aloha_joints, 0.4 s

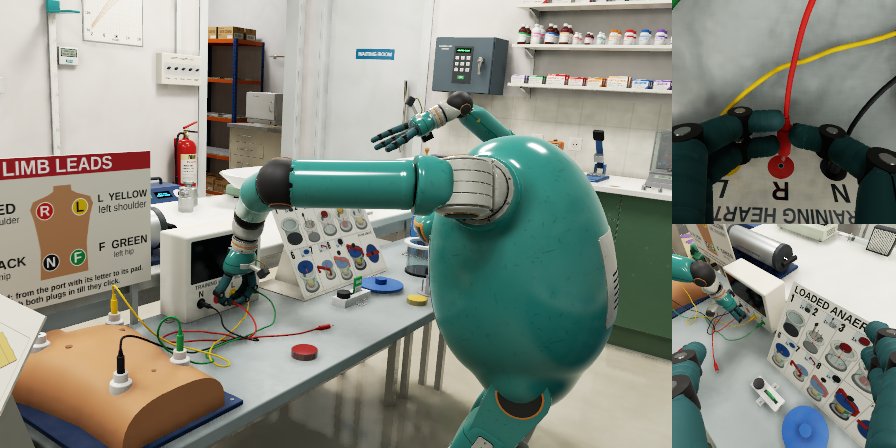R joints 16 87 37 139 -83 62 -66, 388 -236 418, 70 51 -50, 59 -81 0, 126, tips 0 -75 146, 12 74 147, -12 74 147. L joints 92 47 -94 79 84 -58 -44, 587 161 41, 22 -4 -98, 17 99 0, 4, tips 0 12 130, 12 -8 130, -12 -10 131. Torso joints 468. Base. Camera -239 1319 558, 43 -88 -21, -89 -45 6
[1.603, 0.822, -1.634, 1.383, 1.470, -1.006, -0.775, 0.03, 0.000, 0.012, 0.130, 0.012, -0.008, 0.130, -0.012, -0.010, 0.131, 0.275, 1.513, 0.643, 2.418, -1.452, 1.090, -1.159, 1.00, 0.000, -0.075, 0.146, 0.012, 0.074, 0.147, -0.012, 0.074, 0.147, 0.468, 0.000, 0.000, 0.000]

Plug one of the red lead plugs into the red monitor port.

[1.603, 0.798, -1.623, 1.332, 1.487, -1.013, -0.809, 0.00, 0.000, 0.001, 0.123, 0.012, -0.001, 0.126, -0.012, 0.000, 0.126, 0.275, 1.513, 0.643, 2.418, -1.452, 1.090, -1.159, 1.00, 0.000, -0.075, 0.146, 0.012, 0.074, 0.147, -0.012, 0.074, 0.147, 0.468, 0.000, 0.000, 0.000]
